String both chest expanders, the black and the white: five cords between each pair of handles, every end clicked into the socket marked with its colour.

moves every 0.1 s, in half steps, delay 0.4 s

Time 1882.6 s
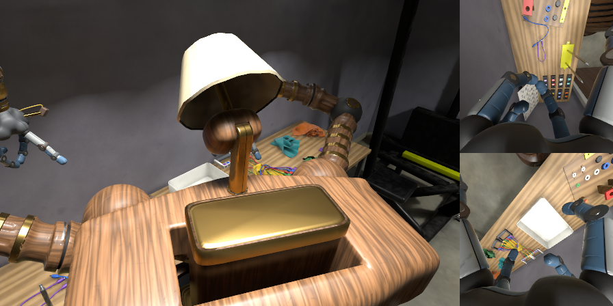C532 R507654518500600500430500572163t500352655i579501679m500535632r420500679e608606503 L341636454500600500600500492163t500649655i509500675m500466632r490500676e349592352

hold
L504498497
hold
hold
hold
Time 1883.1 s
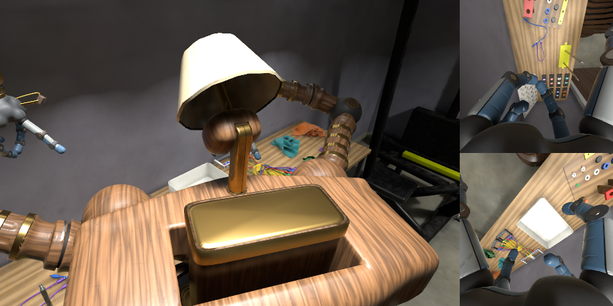C532 R507654518500600500430500572163t500352655i579501679m500535632r420500679e608606503 L341630454501600500600499493163t500649655i509500675m500466632r490500676e348592355

L502510498
L500528498500502502500
L498554498500504502500
L494578499500506500500e481542497
L490600498500506500500e479552495
L488612498500508500500e477562493
L490616498500508500500e477566495
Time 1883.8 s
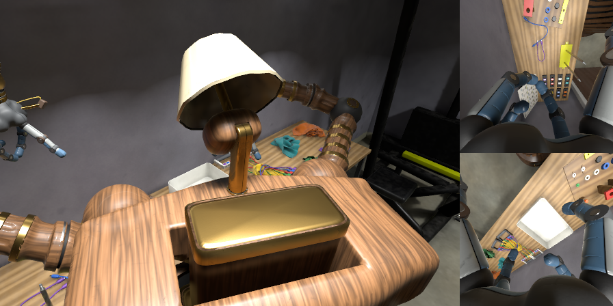C532 R507654518500600500430500572163t500352655i579501679m500535632r420500679e608606503 L341634454500600500600500492163t500649655i509500675m500466632r490500676e348593354

L490616499502508502500e479568495
L490618499502508502500e481568497
L490618498500508500500e484568498
L488616498500508500500e486568500
L488616500502508502500e488568504
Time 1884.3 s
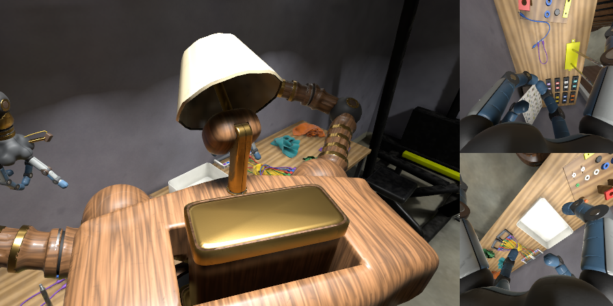C532 R507654518500600500430500572163t500352655i579501679m500535632r420500679e608606503 L337664454500600499599500485163t500649655i509500675m500466632r490500676e342608351

L488616500502508502500e490570503
L488616498502508502500e493568505
L488616498502508502500e495564507
L490616498500508502500e495566507
L490614498500508502500e498568512
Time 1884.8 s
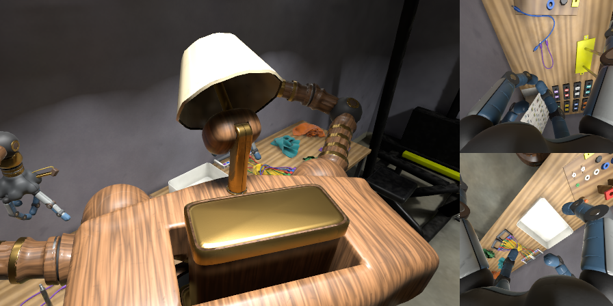C532 R507654518500600500430500572163t500352655i579501679m500535632r420500679e608606503 L333698454500600500597500477163t500649655i509500675m500466632r490500676e338627350

L490610499500506502500e500566512
L494604499502504502500e502558512
L498596498502504502500e503556510
L500588498e504550512
L502586498e504548516
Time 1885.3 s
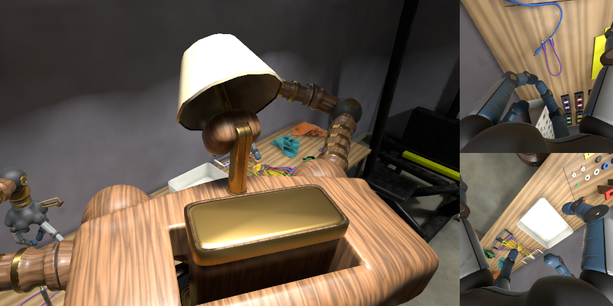C532 R507654518500600500430500572163t500352655i579501679m500535632r420500679e608607503 L329731454500600499595500470163t500649655i509500675m500466632r490500676e337646351

L500580498
L502574498
L502554498
L502532498
L502512500
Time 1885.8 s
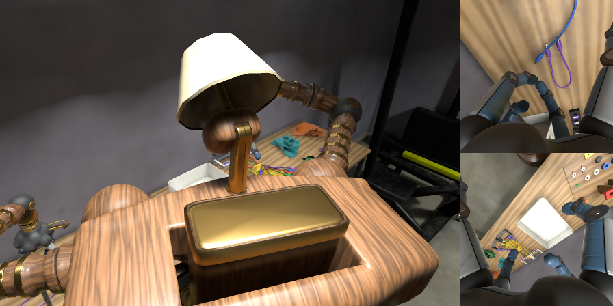C532 R507654518500600500430500572163t500352655i579501679m500535632r420500679e608606503 L328758454500600500595500467163t500649655i509500675m500466632r490500676e338660353

L504502499
hold
hold
hold
hold
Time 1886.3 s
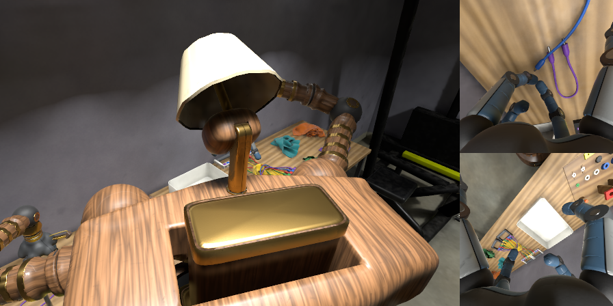C532 R507654518500600500430500572163t500352655i579501679m500535632r420500679e608606503 L328770454499600500595501468163t500649655i509500675m500466632r490500676e340669355

hold
Li511500504r491500503
hold
hold
hold
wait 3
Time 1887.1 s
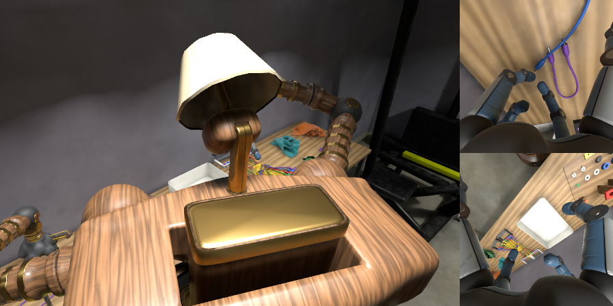C532 R507654518500600500430500572163t500352655i579501679m500535632r420500679e608606503 L328770454499600500595501468163t500649655i517500678m500466632r482500679e340669354

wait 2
Le494484513
Le487458522
Le485448524
Le487448524
Le488446530
L502496500e490446530
Le493452531
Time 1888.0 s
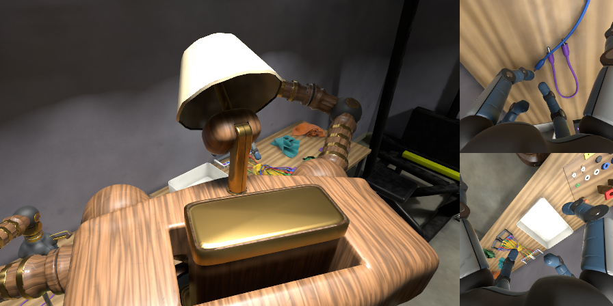C532 R507654518500600500430500572163t500352655i579501679m500535632r420500679e608606503 L328770454499600500595501468163t500649655i520500679m500466632r481500679e338664356

Le495458531
hold
hold
hold
L504498497
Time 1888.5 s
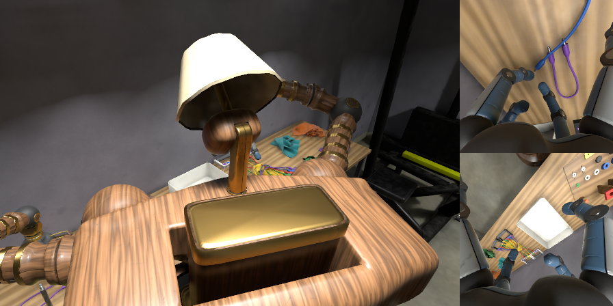C532 R507654518500600500430500572163t500352655i579501679m500535632r420500679e608606503 L328770454499600500595501468163t500649655i520500679m500466632r481500679e335649363

L510508499500496500500
L516518498500492500500
L524528496500488498500e500522514
L528536496500486498500e500522514
L522538497500488500500
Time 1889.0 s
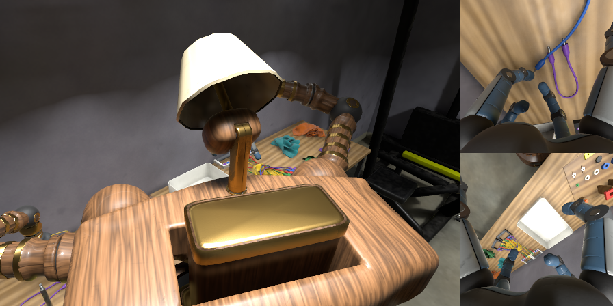C532 R507654518500600500430500572163t500352655i579501679m500535632r420500679e608606503 L328770454499600500595501468163t500649655i520500679m500466632r481500679e335646364

L512532496
L506522497500498500500
L504512497
L502504500
Lr499500500
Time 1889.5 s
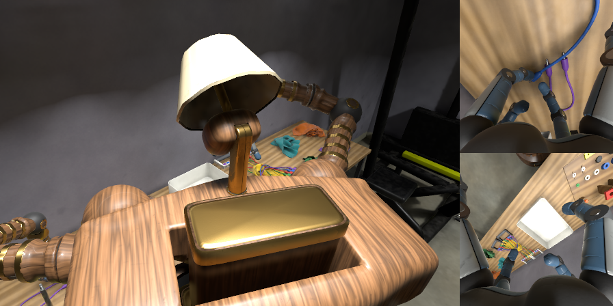C532 R507654518500600500430500572163t500352655i579501679m500535632r420500679e608607503 L334778454500600500598500478163t500649655i520500679m500466632r481500679e335652366

Li501500500r498500500
hold
Li502500501r498500500
Li503500502r498499501
Li504500502
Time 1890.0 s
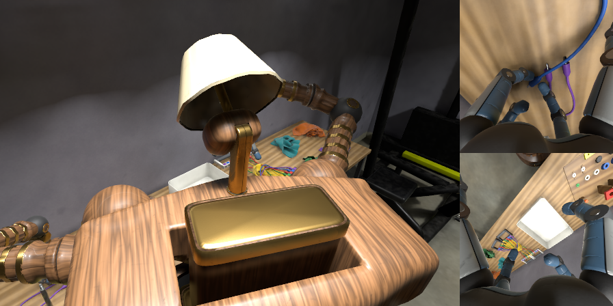C532 R507654518500600500430500572163t500352655i579501679m500535632r420500679e608607503 L334782454500600499598500479163t500649655i519500679m500466632r481500679e335654366

hold
hold
Li488500495r512500496
hold
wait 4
Li491500496
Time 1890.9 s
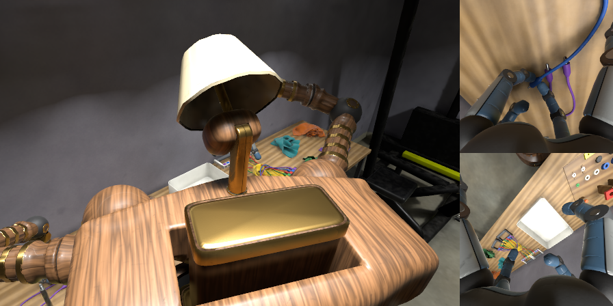C532 R507654518500600500430500572163t500352655i579501679m500535632r420500679e608607503 L334782454500600499598499479163t500649655i515500677m500466632r485500677e335654366

hold
hold
hold
L502492498
L502484498
L502478498
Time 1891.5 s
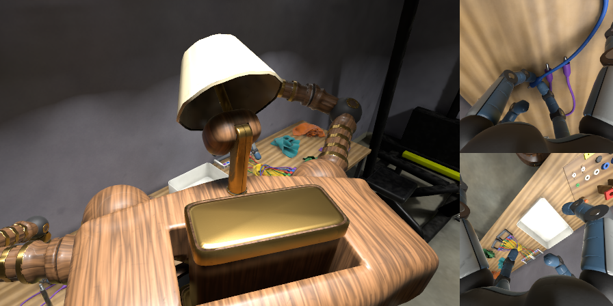C532 R507654518500600500430500572163t500352655i579501679m500535632r420500679e608607503 L334782454500600499598499479163t500649655i514500678m500466632r485500678e335654366

L502478498
L504486499
L504494499
hold
hold
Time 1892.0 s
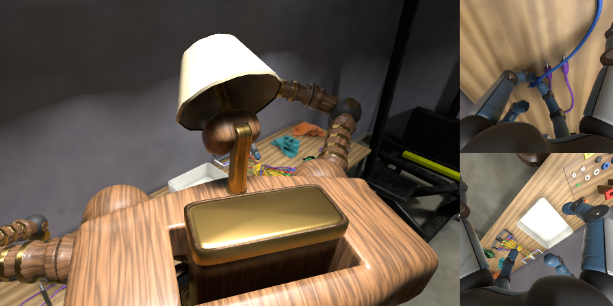C532 R507654518500600500430500572163t500352655i579501679m500535632r420500679e608607503 L334779454500600500598499479163t500649655i514500678m500466632r484500678e335653365

hold
hold
hold
Li484500490r516500490
hold
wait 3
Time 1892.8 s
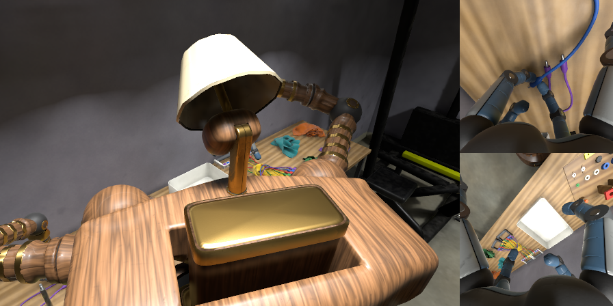C532 R507654518500600500430500572163t500352655i579501679m500535632r420500679e608607503 L334778454500600499598499479163t500649655i514500678m500466632r484500678e335652365

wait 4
L504486499
L504472499e498478502
L506456499502498502500
L508442499
L508436497
Re498502502 L508434497e499458496
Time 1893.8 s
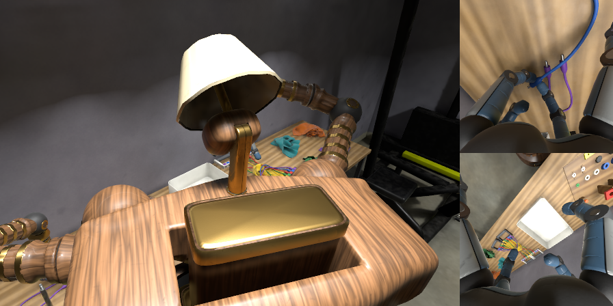C532 R507654518500600500430500572163t500352655i579501679m500535632r420500679e608607503 L334777454500600499598499479163t500649655i514500677m500466632r485500678e335651365

L506428497e501452496
L506422497500498500500e503456492
L506418497500496498500e504450489
L503414493
L501408494498496500500
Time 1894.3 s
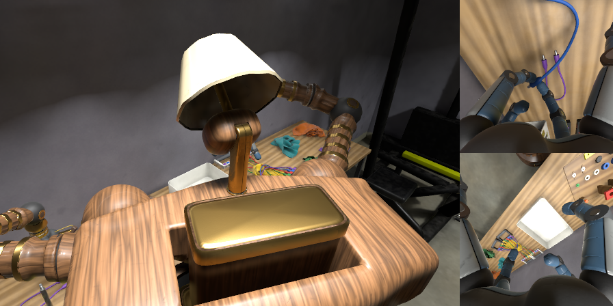C532 R507654518500600500430500572163t500352655i579501679m500535632r420500679e608606503 L336762454499600501598501480163t500649655i514500677m500466632r485500678e335641361

L501406494
L501406494500496500500e512444486
L499406494500496498500e513446492
L501406494500496498500e515446492
L501406494
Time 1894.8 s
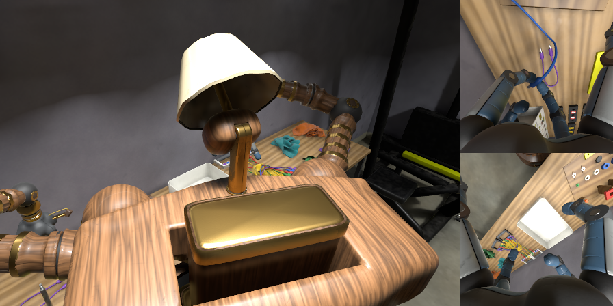C532 R507654518500600500430500572163t500352655i579501679m500535632r420500679e608606503 L336739453499600500598501482163t500649655i514500677m500466632r485500678e337626357

L503402495500498500500
L506402497498496500500e511472490
L506400497498496498500e506486489
L506400499500496498500e501502492
L506400499e497510494
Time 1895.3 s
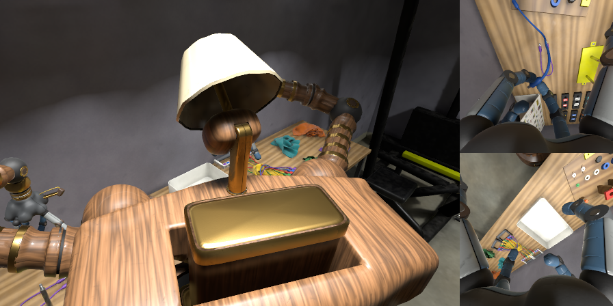C532 R507654518500600500430500572163t500352655i579501679m500535632r420500679e608606503 L336710451500600501599501486163t500649655i514500677m500466632r485500678e343607350

L506400497498498500500e494518501
L506398497498496500500e499498508
L508398499e506474513
L510396501e499488518
L508398499500496500500e499490520
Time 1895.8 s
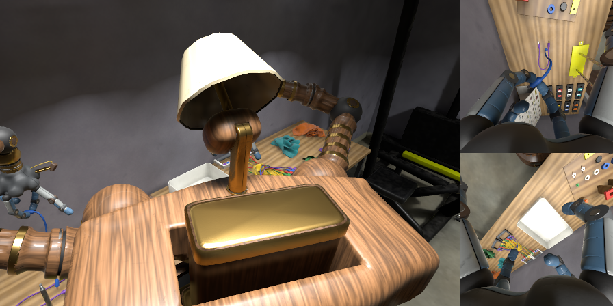C532 R507654518500600500430500572163t500352655i579501679m500535632r420500679e608606503 L337685451500600501599500488163t500649655i514501677m500466632r485499678e344606346

L506400499e507468521
L508400499498498498500e514454524
L508406499498498498500e514454524
L508416499498496500500
L506438499
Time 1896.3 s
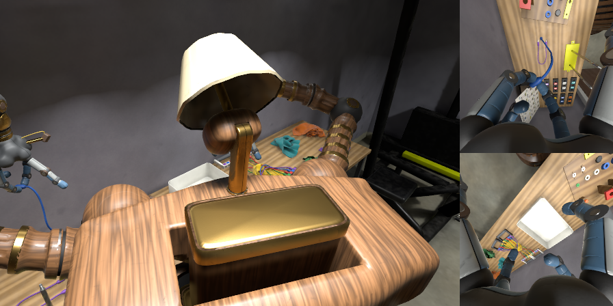C532 R507654518500600500430500572163t500352655i579501679m500535632r420500679e608606503 L338657451500600501600501491163t500649655i514501677m500466632r485499678e345603347

L504464497
L502484498
hold
L504498497
hold
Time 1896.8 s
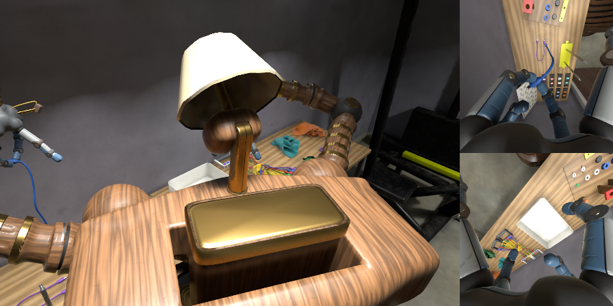C532 R507654518500600500430500572163t500352655i579501679m500535632r420500679e608606503 L339634451500600500600500493163t500649655i514501677m500466632r485499678e349592350

hold
hold
hold
hold
hold
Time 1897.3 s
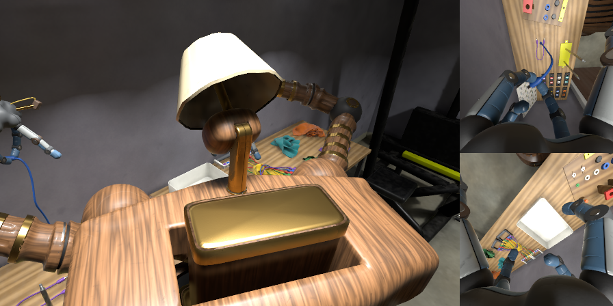C532 R507654518500600500430500572163t500352655i579501679m500535632r420500679e608606503 L339632451500600500600500494163t500649655i514501677m500466632r485499678e349591351

hold
hold
hold
hold
hold
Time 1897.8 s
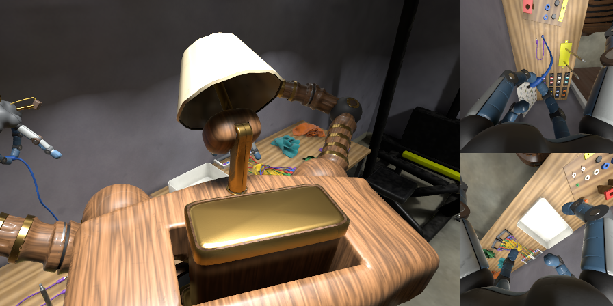C532 R507654518500600500430500572163t500352655i579501679m500535632r420500679e608606503 L339632451500600500600500494163t500649655i514501677m500466632r485499678e349591351

hold
hold
hold
hold
hold
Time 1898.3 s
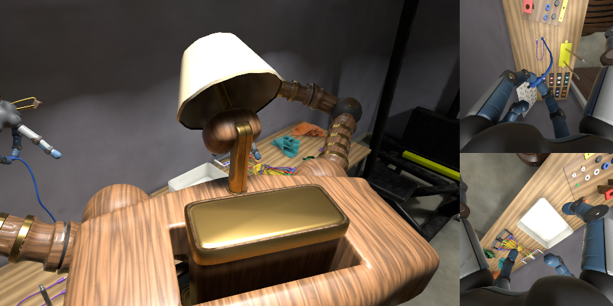C532 R507654518500600500430500572163t500352655i579501679m500535632r420500679e608606503 L339632451500600500600500494163t500649655i514501677m500466632r485499678e349591351

hold
hold
hold
hold
hold
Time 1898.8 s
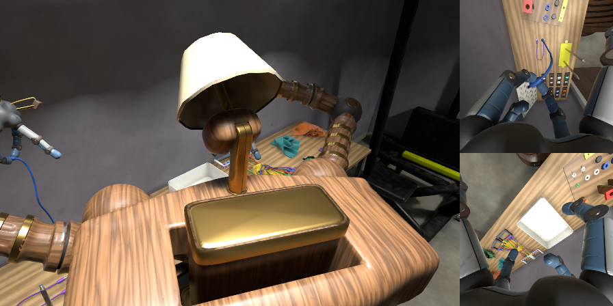C532 R507654518500600500430500572163t500352655i579501679m500535632r420500679e608606503 L339632451500600500600500494163t500649655i514501677m500466632r485499678e349591351

hold
hold
hold
hold
hold
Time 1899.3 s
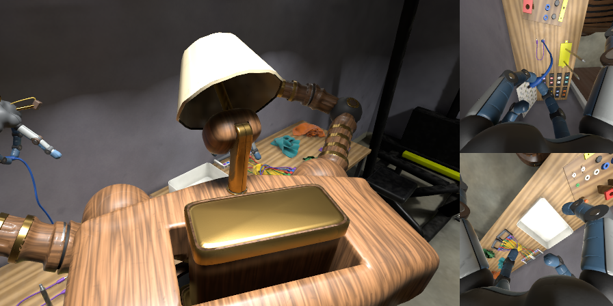C532 R507654518500600500430500572163t500352655i579501679m500535632r420500679e608606503 L339632451500600500600500494163t500649655i514501677m500466632r485499678e349591351

hold
hold
hold
hold
hold
